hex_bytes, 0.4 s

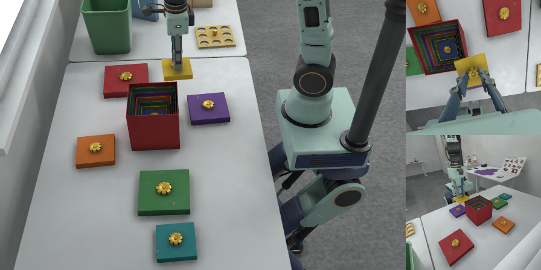R -83 837 1153, -3 100 3, -16 -4 99, 32. Base. Camera 1857, 0 71 70, 100 0 0

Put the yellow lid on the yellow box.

AFF4DE8737D28268D6C55800800800
